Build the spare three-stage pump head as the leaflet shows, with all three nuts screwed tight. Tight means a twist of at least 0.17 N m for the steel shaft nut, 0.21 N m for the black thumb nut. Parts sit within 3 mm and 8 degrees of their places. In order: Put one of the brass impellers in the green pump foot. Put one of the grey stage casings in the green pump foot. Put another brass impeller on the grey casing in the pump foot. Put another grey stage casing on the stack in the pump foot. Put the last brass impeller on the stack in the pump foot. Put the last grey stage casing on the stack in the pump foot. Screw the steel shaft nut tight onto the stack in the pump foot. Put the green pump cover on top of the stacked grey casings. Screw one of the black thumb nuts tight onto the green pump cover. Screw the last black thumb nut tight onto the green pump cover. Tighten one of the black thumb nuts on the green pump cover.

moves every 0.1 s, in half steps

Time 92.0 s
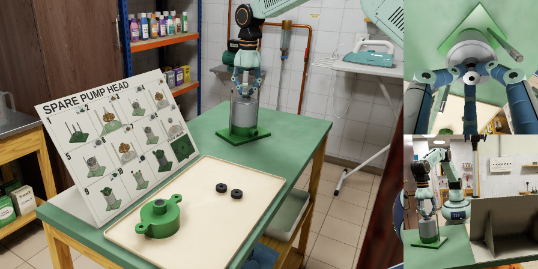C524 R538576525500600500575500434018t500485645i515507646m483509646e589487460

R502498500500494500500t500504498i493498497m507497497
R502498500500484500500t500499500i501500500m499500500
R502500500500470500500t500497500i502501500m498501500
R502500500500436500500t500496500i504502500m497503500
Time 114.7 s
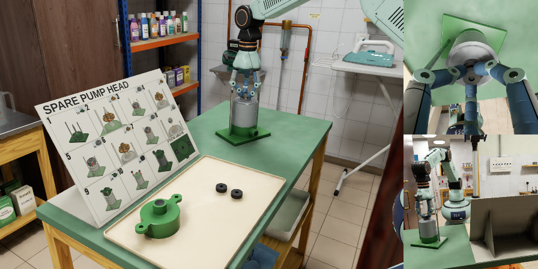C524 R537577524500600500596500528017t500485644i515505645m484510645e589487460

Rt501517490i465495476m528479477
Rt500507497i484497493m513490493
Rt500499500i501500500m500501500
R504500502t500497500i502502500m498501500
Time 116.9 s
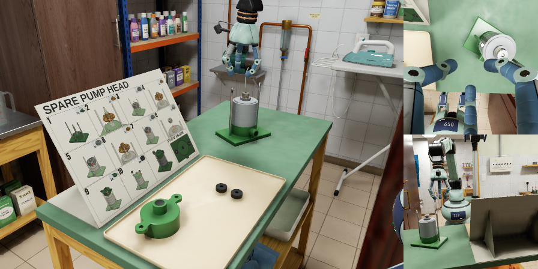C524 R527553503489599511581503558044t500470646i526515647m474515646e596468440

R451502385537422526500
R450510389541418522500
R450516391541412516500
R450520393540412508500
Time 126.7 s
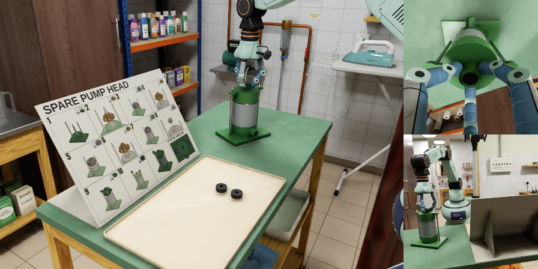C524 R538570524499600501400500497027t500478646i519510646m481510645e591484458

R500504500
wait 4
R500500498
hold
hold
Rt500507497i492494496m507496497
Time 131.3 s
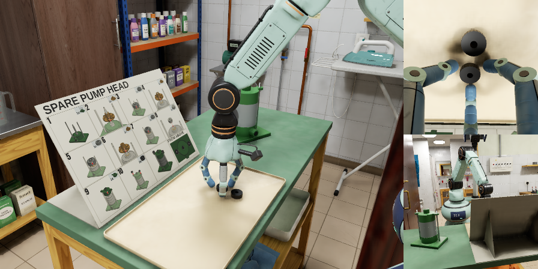C524 R512613432500600500412500452041t500472646i525514646m475514646e568485422

Rt500511500i490494500m510494500
Rt500512500i490494500m511493500
Rt500503499i496498499m504497499
Rt500505497i493496496m507496496
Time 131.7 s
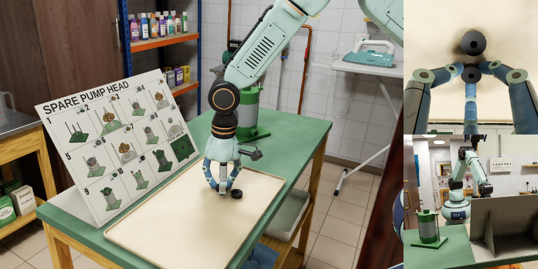C524 R512612432500600500412500452026t500480647i519511648m482511648e568485422

Rt500508495i489494493m511494493
Rt500509496i489494494
Ri490494495
hold
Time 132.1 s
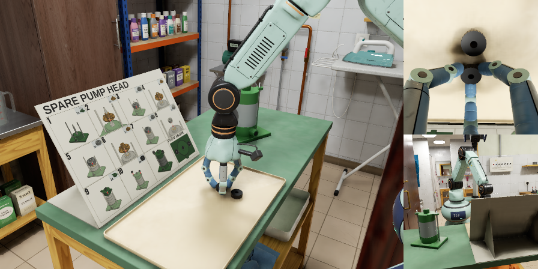C524 R512613432500600500412500452024t500480646i518510646m482510646e568485422

hold
R500498500
R500492502
R502470504
R504448508
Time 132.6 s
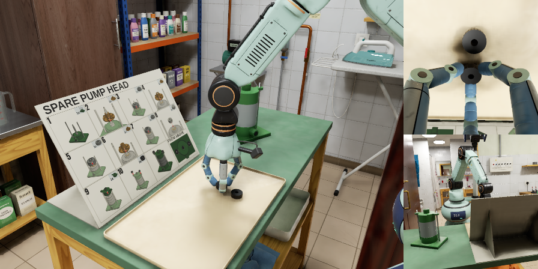C524 R512610433500600500412500452024t500480646i518510646m482510646e570483422

R512432529498494500500
R521424553498486500500
R526428570500478500500
R530434578500472498500
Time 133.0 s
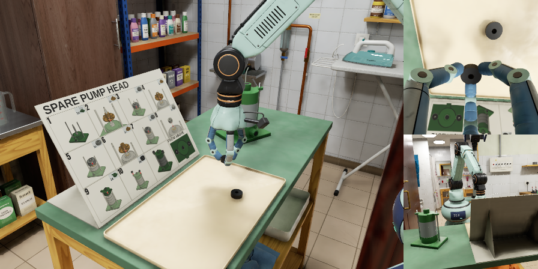C524 R516594443499600500417499444024t500480646i518510646m483510646e579474425

R531440582500466498500
R533444584500462500500
R533446586500460500500
R533450586500458498500
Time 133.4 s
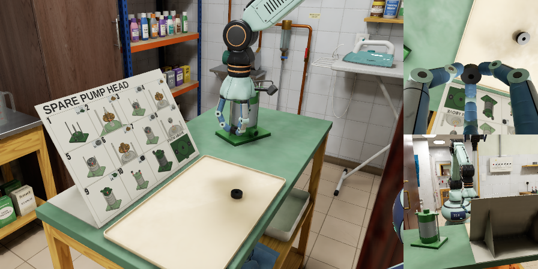C524 R524581462500600499436499423024t500480646i518510646m483510646e588469430

R533454588502456498500
R535454590502456500500
R535456590500456500500
R537460590500454500500
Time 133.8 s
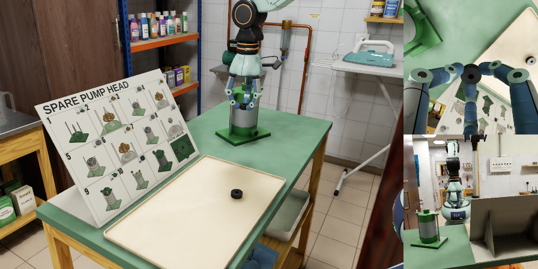C524 R530572479500600499462499408024t500480646i518510646m483510646e593468436

R535464590502454500500
R537464594502454500500
R537466594500458498500
R537470594500460498500
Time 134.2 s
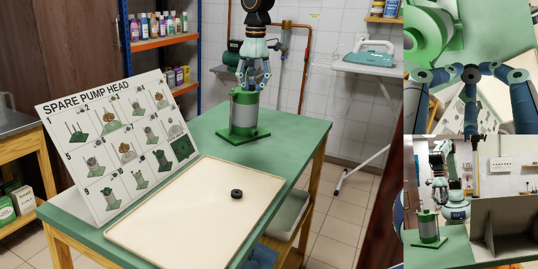C524 R540563502500600499499499400024t500480646i518510646m483510646e596470444

R537474596502462500500
R539480596502466500500
R539492594500470500500
R533506588500476500500
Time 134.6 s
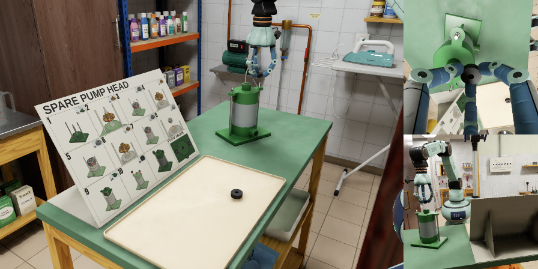C524 R547558521501600500523499403024t500480646i518510646m483510646e597477455

R523520561502486500500
R512528531502494500500
R505518510
hold
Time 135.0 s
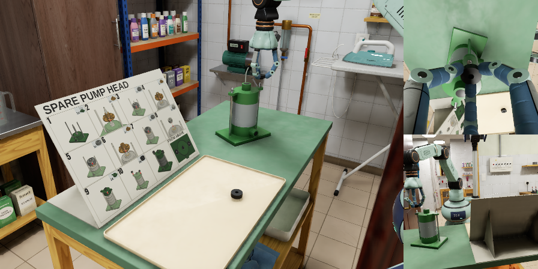C524 R552563532501600499532499405024t500480646i518510646m483510646e597482461

R500500500
hold
R498502500
R498504500
R498508500
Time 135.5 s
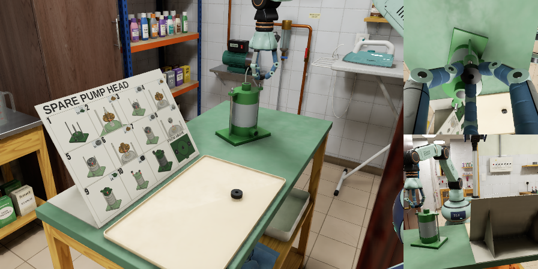C524 R552563532501600500532500405024t500480646i518510646m483510646e597482461

R498512500
R498514502
R498514502
R498514500
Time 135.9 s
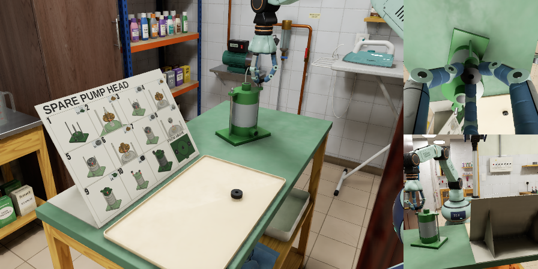C524 R551566532501600500532500405024t500480646i518510646m483510646e596483461

R500514500
R500512500
R500510500
R500508500i491494496m510494496
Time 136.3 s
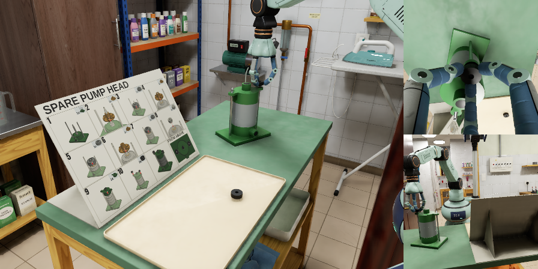C524 R551569532501600500532500405024t500480646i518510646m482510646e596484462

R500504500
R500502500
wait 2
R500502500500510500500t500511495i487491493m514491492
R500502500500528500500t500512495i486491493m515491492
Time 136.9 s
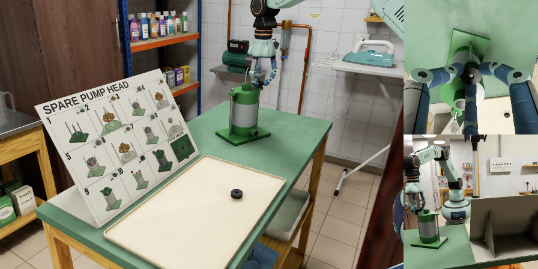C524 R551569532500600500529500404024t500481646i518510646m483510646e596484462

R500502500500564500500i485491493
R500502500500598500500
R500502500500612500500
R500502500500616498500
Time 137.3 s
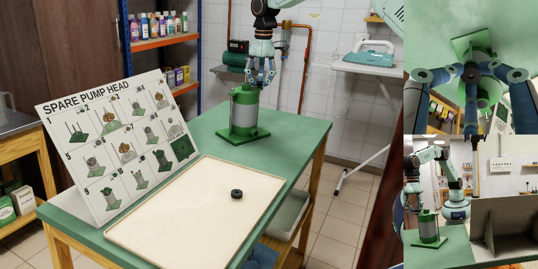C524 R551569532500600500465500406024t500481646i518509646m483510646e596484462

R500502500500616498500
R500502500500616500500
R500502500500618500500i484493492m514490492
R498502500500616500500
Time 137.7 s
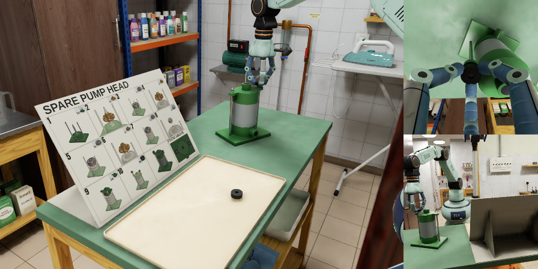C524 R551569532500600500406500467024t500481646i518509646m483510646e596484462

R498502500500618500500
R498502500500616500500
R498502502500616500500
R498502502500618500500
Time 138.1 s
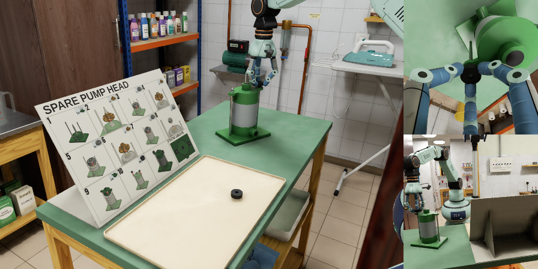C524 R551569532500600500415500553023t500480646i518509646m483509646e596484462

R500502500500616500500
R500502500500614500500
R498502502500616500500
R498502502500616500500
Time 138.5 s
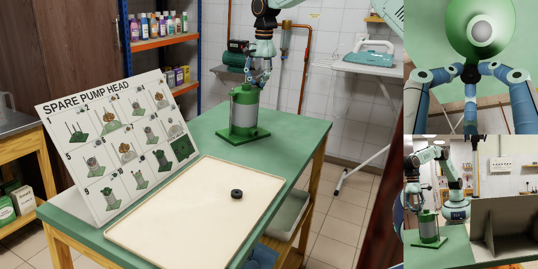C524 R551569532500600500488500599023t500480646i517510646m483509646e596484462

R498502502502614500500
R498502502502616498500
R498502502500616500500
R500502502500618500500t500513494i486492493m515492493
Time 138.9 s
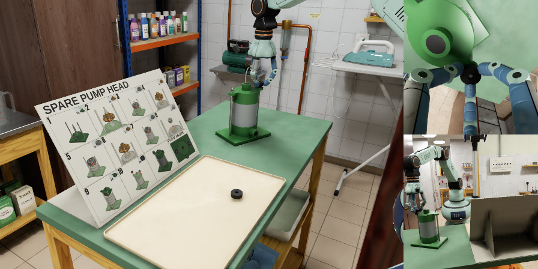C524 R551569532500600500568500573023t500481646i517510646m482509646e596484462

R500502502500616500500
R500502502500614498500
R500502500500616498500
R500502500502616500500
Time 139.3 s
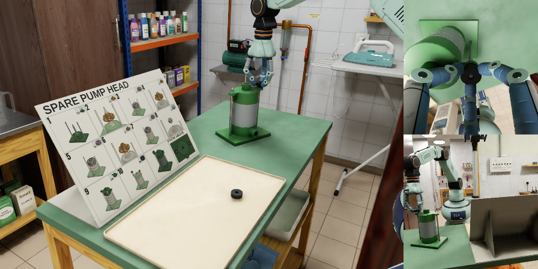C524 R551569532500600500600500493023t500481646i517510646m482510646e596484462

R500502500502616500500
R500502500500610498500
R500502502500566498500
R500502500500524500500
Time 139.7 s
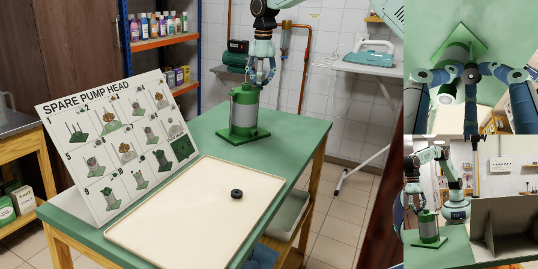C524 R551569532501600500570500428023t500481646i517510646m483510646e596484462

R500502500
hold
Rt500509496i489494495m511492494
R500500500500496500500t500503499i496498499m504497499
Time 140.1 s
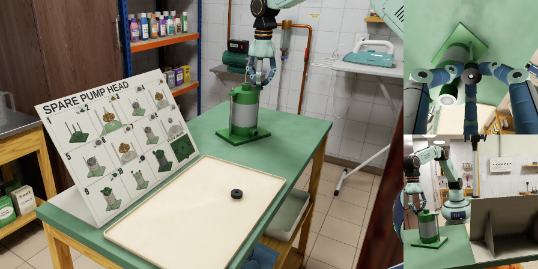C524 R551569532500600500569500427024t500481646i518510646m483510646e596484462

R500500500500494500500t500499500i501500500m499501500
R500500500500486500500t500497500i503501500m497502500
R500500500500470500500t500496500i503502500m497502500
R500498500500436500500
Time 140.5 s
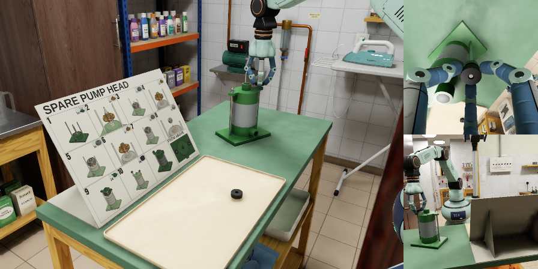C524 R551569532500600500581500441031t500477646i520512646m480512646e596484462

R500498500500402500500
R500500500500386500500t500498500i501501500m499501500
R500500500500384500500m499501500
R500500500498384502500i501500500
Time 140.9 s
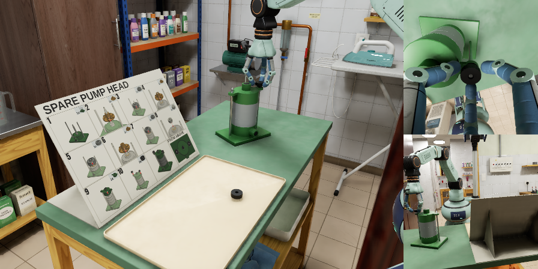C524 R551569532500600501597499523034t500475646i521513646m478513647e596483461

R500500500498382502500i501500500m499500500
R500500502500384500500
R500500500500384500500
R500500500500384502500
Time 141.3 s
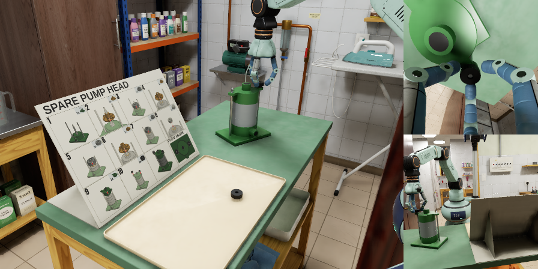C524 R551569532500600500543500590035t500475646i522513647m478513647e596484462

R500500500500384502500
R500500500500386500500
R500500500500382500500
R500500500500382500500
